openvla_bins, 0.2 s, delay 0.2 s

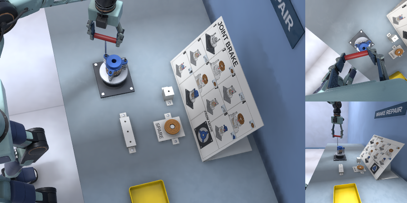R -159 -216 1570, -9 42 90, 96 26 -3, 78. Base. Camera 2384, 9 -43 -90

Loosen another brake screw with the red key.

128 128 128 128 128 128 126 128 128 128
